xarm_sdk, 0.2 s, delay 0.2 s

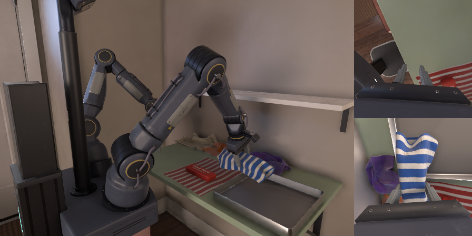R 556 -270 103, 39 0 -92, -92 0 -39, 60. L 350 96 90, 0 1 -100, 91 -42 0, 33. Base. Camera -248 -771 489, 64 74 -22, 76 -65 -1
right.set_servo_cartesian([556.3, -269.7, 102.9, -156.9, 0.2, -90.1])
right.set_gripper_position(460)
left.set_servo_cartesian([350.4, 96.1, 90.4, -180.0, -0.4, 65.0])
left.set_gripper_position(257)
base.move(0.0, 0.0, 0.0)

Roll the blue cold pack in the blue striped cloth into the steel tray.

right.set_servo_cartesian([569.0, -329.7, 103.3, -152.7, 0.2, -89.9])
right.set_gripper_position(418)
left.set_servo_cartesian([347.2, 55.5, 84.9, -179.9, -0.5, 56.9])
base.move(0.1, -0.2, 0.0)
